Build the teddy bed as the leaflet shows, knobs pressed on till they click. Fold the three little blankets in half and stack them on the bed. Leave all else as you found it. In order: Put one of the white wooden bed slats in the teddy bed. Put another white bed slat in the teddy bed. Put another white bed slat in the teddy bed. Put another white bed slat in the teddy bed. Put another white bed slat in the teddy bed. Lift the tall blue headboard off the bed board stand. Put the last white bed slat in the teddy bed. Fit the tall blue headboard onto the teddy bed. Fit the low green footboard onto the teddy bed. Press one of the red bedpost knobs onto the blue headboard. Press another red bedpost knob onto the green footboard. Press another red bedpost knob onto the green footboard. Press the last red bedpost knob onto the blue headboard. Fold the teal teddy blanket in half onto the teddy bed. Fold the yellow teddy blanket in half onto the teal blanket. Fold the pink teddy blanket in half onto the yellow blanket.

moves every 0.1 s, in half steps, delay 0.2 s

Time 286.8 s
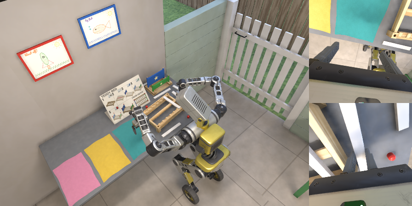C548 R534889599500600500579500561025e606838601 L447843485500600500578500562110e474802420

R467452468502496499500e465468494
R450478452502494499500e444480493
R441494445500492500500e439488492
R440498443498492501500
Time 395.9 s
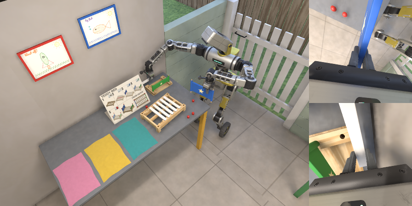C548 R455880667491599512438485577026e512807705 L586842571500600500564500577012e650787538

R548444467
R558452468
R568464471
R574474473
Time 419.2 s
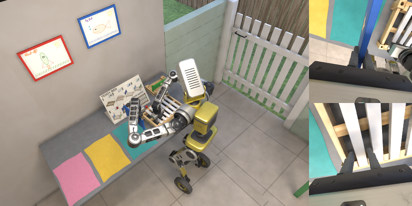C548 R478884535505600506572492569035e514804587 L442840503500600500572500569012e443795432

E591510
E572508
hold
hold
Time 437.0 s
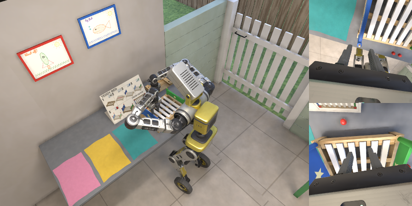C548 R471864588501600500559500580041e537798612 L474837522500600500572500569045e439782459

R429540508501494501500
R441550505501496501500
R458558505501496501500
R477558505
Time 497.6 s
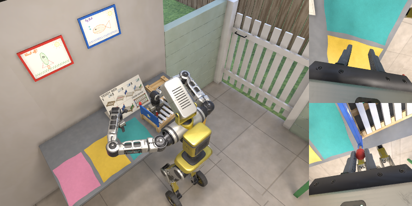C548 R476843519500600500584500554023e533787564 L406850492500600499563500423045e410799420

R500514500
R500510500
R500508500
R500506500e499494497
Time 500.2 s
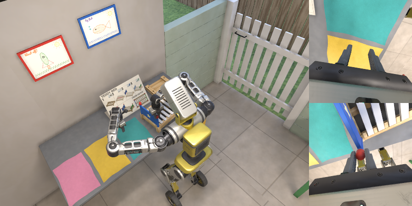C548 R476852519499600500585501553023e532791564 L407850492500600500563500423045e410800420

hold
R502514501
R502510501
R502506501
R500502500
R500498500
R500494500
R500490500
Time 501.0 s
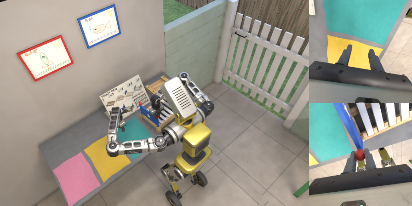C548 R476852519500600500584500554023e532791565 L406850492500600499563500423045e410800420

R500490500
hold
hold
hold
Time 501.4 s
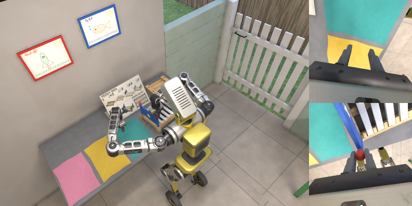C548 R476851519500600500584500554023e532791564 L406850492500600499563500423045e410800420

R500502500
R500506500
R500508500
R500508500
hold
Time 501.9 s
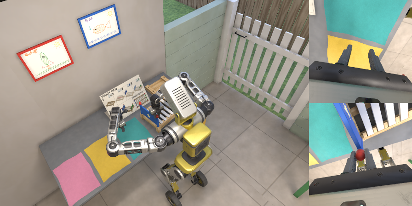C548 R476852519500600500584500554023e532791565 L406850492500600499563500423045e410800420

hold
hold
R500502500500500500523
hold
hold
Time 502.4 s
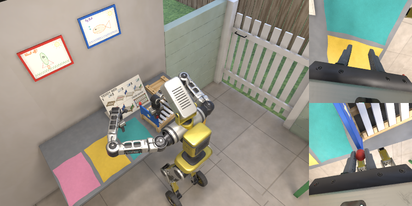C548 R476852519500600500584500554023e532791565 L406850492500600500563500423045e410800420

hold
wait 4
R500490500
R500476500 L498500499
R500460500 L494500498500502500500
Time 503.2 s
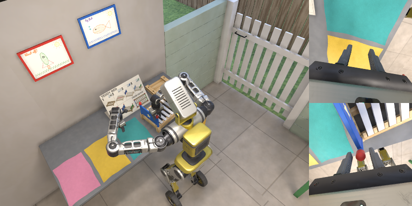C548 R476853519500600500584500554046e532791565 L406850492500600499563500423045e410800420

R497450501500502500500 L494500498
R490452501500510500500 L494500498
R481462499500518500500 L491502499500502500500
R477476499500524500500 L489504498
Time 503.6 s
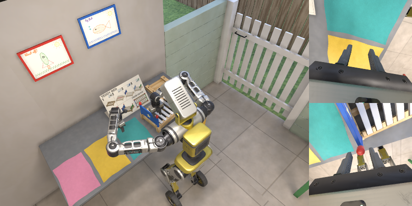C548 R476844519500600500585500553046e533788564 L405850492500600499563500422045e410800420

R477490499500530500500e484484484 L492508497
R474498499500534500500e482486483 L496512499
R471500500500534500500 L497514501
R469502499500534500500 L499516502500502500500
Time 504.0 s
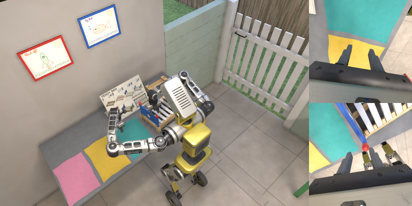C548 R472839519500600500593500537046e530784561 L404850491500600499562500422045e410800420

R469502499500534500500 L500518500
R471502500500532500500 L500520500
R471502500500532500500 L500520500
R469500499500534500500 L499520502
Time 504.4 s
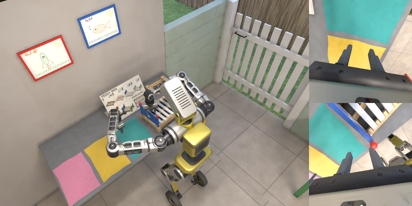C548 R465839519500600500599500511046e526783557 L403854491500600500561500421045e410801420

R469500499502534501500 L499518502
R471502500502532501500 L499518502
R471502500500532500500 L500520500
R469502499499532502500 L500520500
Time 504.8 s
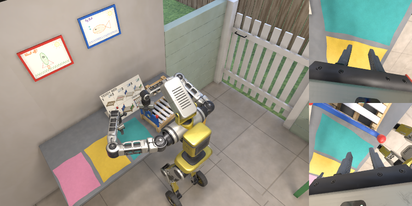C548 R458839519500600500599500485046e521783553 L403858492500600500561500421045e409803420

R471502497499534502500 L499520502
R474502499500534500500e483496479 L499520502
R476506501500532500500e483496479 L500518500
R476510501502530501500 L500518500500502500500
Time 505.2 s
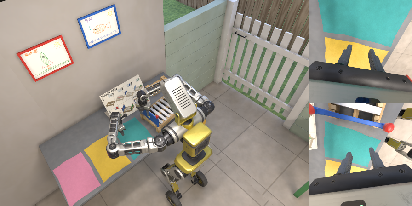C548 R452839518500600499592500460046e517784549 L403863492500600500561500421045e409804420

R477516502502528501500 L500518500
R481536504500520500500 L499516502
R486556507500514500500 L499514502
R490564508500510500500 L499514502
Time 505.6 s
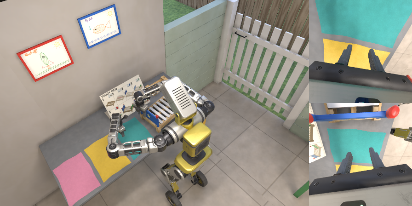C548 R446842519500600500580500440046e513784545 L403867492500600499561499421045e409805421

R493564507499510502500 L500512500
R494566508502510501500 L500510500
R494566508500510500500e491530499 L500508500
R493560507500510500500e491528496 L500508500
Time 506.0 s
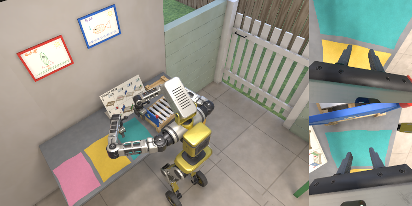C548 R444855520500600500574500432046e511792545 L403870492500600499561499421045e409806421

R496554507500508500500e496528499 L500506500
R497540505500506500500e497518498 L500504500
R498524503e498512499
R499512502
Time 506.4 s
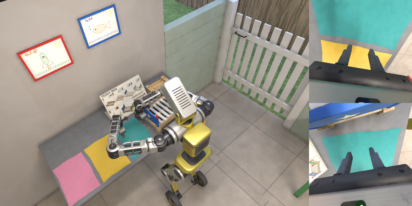C548 R442869522501600500568499427046e509798545 L403872492500600499561500421045e409807421

hold
hold
hold
R501508498 L500510500
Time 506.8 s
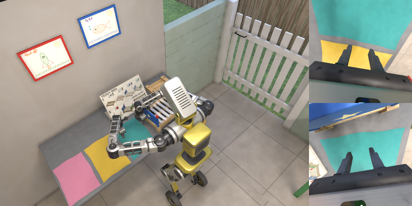C548 R442872522501600500567499426046e508800545 L403872492500600499561500421045e409807421

R501522498 L502524501
R502540501 L502540501
R503552502 L502552501e498510506
R503560502 L503560499e500514507
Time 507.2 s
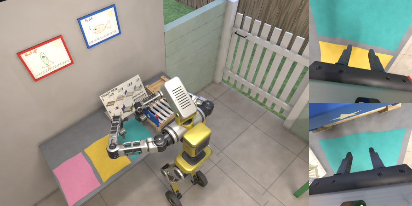C548 R442876522501600500567499426046e508802545 L403876492500600499561500421045e409808422

R504564501 L502562501e499516509
R504562501 L500562500
R502554501 L502554501
R502540501 L503540499
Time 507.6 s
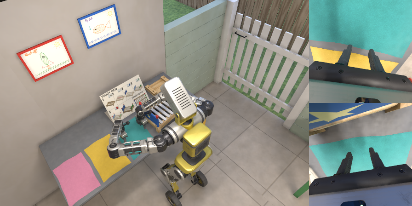C548 R443889522501600500568499426046e507809544 L403889492500600499561499420045e409811424

R502524501e498510496 L500524500
R502510501e499496497 L500512500
R500502500e501494498
Re500502500
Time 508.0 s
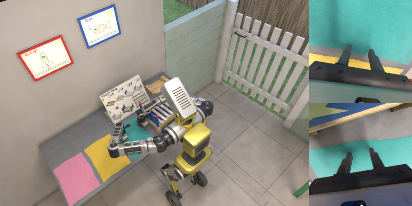C548 R444897523501600500567499426046e507815543 L403897492500600499561499420045e409814426

hold
hold
hold
hold
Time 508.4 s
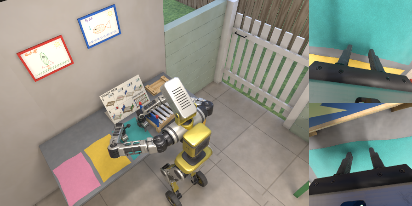C548 R443897523501600500567499426046e507815543 L404897492500600499561500420045e409815426

R500506500 L500506500
R500510500 L500510500
R500512500 L500512500
R500514500 L500512500
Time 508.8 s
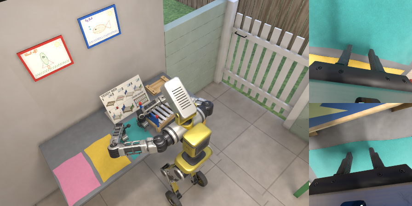C548 R444898523501600500567499426046e507815543 L404898492500600499561500421045e409815426

R500514500 L500512500
R500512500 L500512500
R500510500 L500512500
R500510500 L500510500
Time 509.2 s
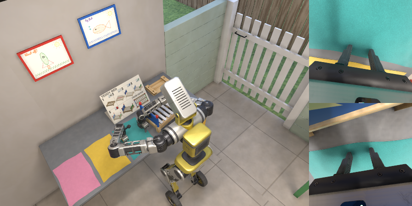C548 R443901523501600500567499426046e507817542 L404901492500600499561499421045e409816427

L500506500
R500506500
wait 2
R500506500500500500497 L500504500501500498497
R500504500
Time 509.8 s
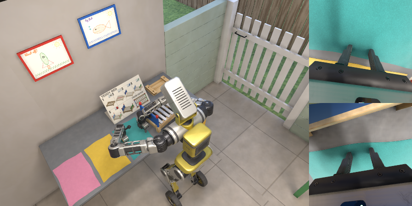C548 R443902523500600500567500426046e506818542 L404902492500600500561500421045e409816427

L500504500500500500497
R502504501499500502497
L500504500498500499497
R500504500500500500497
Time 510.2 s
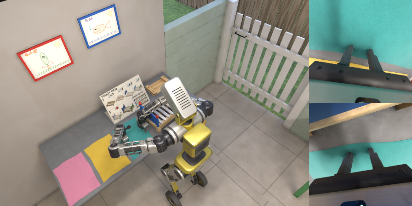C548 R443902523500600500567500426041e506818542 L404902493499600500561501421039e409817427

L499504497500500500497
R499504502500500500497
L501504498498500499497
R501504503500500500497
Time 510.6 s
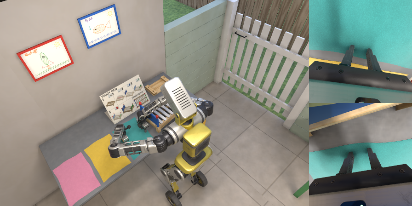C548 R444902523500600500567500426035e507818542 L404902493499600500561501420034e409816427

L501504498501500498497
R500504500500500500497
L499504497498500499497
R502504501500500500497
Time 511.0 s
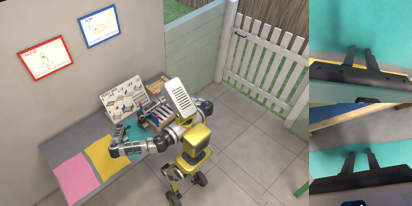C548 R443902523500600499567500426030e507818542 L404902493500600501561501420028e409817427

L500504500500500500497
R500504500501500498497
L499504497500500500497
R500504500500500500497
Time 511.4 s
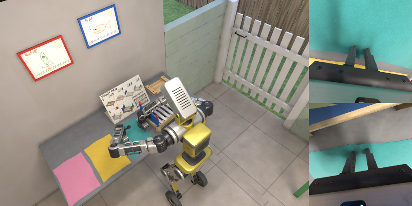C548 R444902523500600500567500426024e507818542 L404902493500600500561500420023e409817427

L501504498498500499497
R502504501500500500497
L499504497498500499497
R500504500500500500497
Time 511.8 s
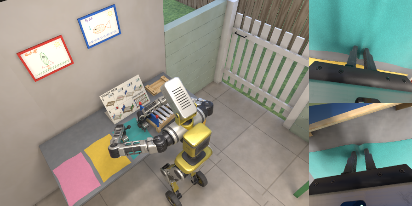C548 R443902523500600500567500426019e507818542 L404902493500600500561500420018e409817427

L499504497500500500497
R502504501500500500497
L499504497498500499497
R502504501500500500497
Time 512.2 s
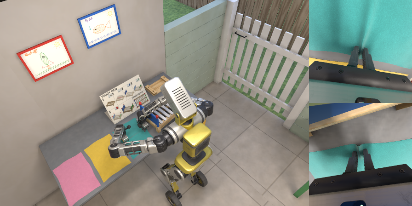C548 R443901523500600500567500426014e507818542 L403902493500600501560501420013e409817427

L499504497497500501497
R502504501501500498497
L501504498500500500497
R502504501500500500497
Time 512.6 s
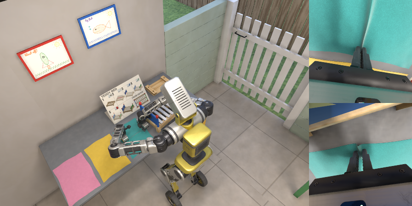C548 R443901523499600500567500426007e507818542 L403902493500600500561500420004e409817427

R502502501 L499502497
R502502501499502497497
hold
L499502497498500499504
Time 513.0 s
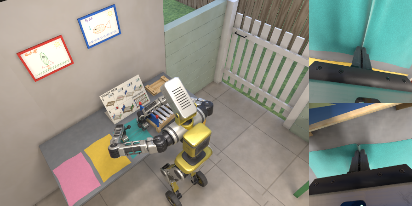C548 R443901523499600500567500426002e507818543 L404902493500600500560500420002e409817427

R502502501500500500504
hold
hold
hold
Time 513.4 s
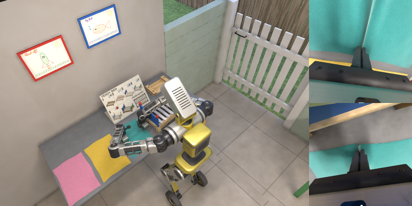C548 R443901523500600499567500426003e507818542 L404902493500600500560500420002e409817427

hold
R502494501 L499492497
R502482501 L499482497
R501470503501498498500 L498468499
R501460503e502468504 L498460499
R502458501 L498456499
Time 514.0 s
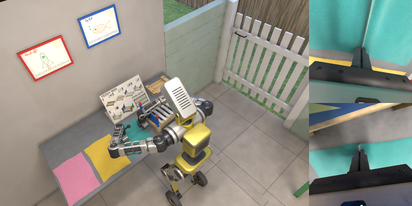C548 R443899523500600499567500426003e507817543 L404899492501600500560500420002e409816426

R502458501 L499456502
R502458501500498500500 L500458500
R499456502 L497456501
R500456500 L498456499501500503500
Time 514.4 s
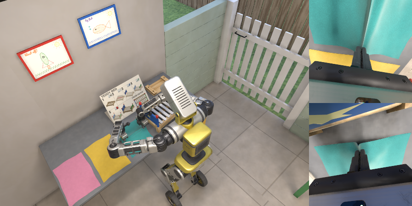C548 R444890523500600500568500427003e508810544 L404890492501600500560500420002e409812425

R502456501503498499500 L498454499
R502452501503498502500 L498450499503500502500
R502446501505498503500e505462503 L499446502505500503500
R502444501506496502500e506460499 L499444502505500503500
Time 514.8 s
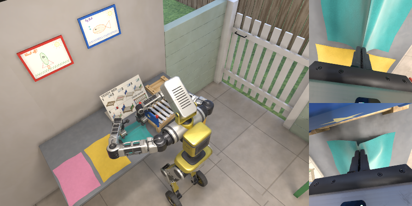C548 R444880523499600501569501428003e509805546 L404880492499600501560501420002e409809422

R500446500506496502500e506464499 L498444499504500505500e506480484
R500446500505496503500e507464500 L498444499504500505500
R502446501505496503500e508462498 L498444499505500503500
R501446503505496503500 L498444499505500503500
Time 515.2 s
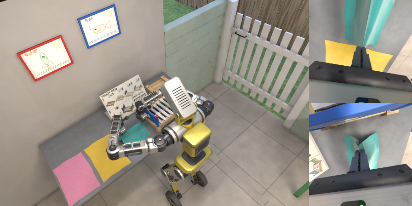C548 R443867523496600505571506430003e510796546 L404867492496600505560506420002e410806418

R499444502505496503500 L500444500505500503500
R502444501506496502500 L499444502504500505500
R502444501506496502500 L499444502504500505500
R499442502505496503500 L499440502505500503500
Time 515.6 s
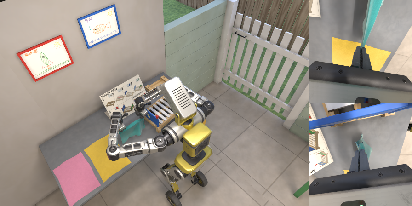C548 R443855523493599508573511432003e512789546 L404855492494599509560511421002e410803416

R501440503507496504500 L499438502507500504500
R499434504508498506500 L498432503507498507500
R499428504508498506500e512458486 L498428503507498507500e503474499
R499426504507498504500e513458484 L498426503507500507500
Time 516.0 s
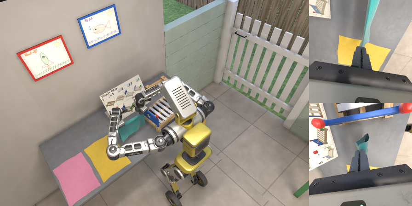C548 R443841523490599513574516435003e515782545 L404841493490599513560516421002e411800415

R499426504508498506500 L499426504508500506500
R500426507509498504500 L498426506507498504500
R498426506508498506500 L498426506506498506500
R499426504508498506500 L498426503507500507500
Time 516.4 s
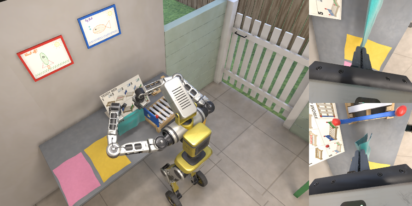C548 R443825524485597519574523437003e517773542 L403825494486597519559524423002e412795415

R499426504508498506500 L498428503507500507500
R499436504508498503500 L498436503508498506500
R499448504508498503500e508474481 L499446504507498504500
R501464503 L499462502
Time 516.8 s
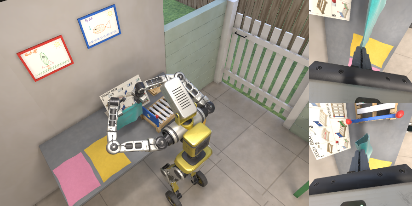C548 R443808525481595524574530440003e520767539 L403808495481595524559531425002e412790417

R502476501503500502500 L500478500501500503500
R499490502 L499490502
R499498502500500500500 L497496501502500501500
hold
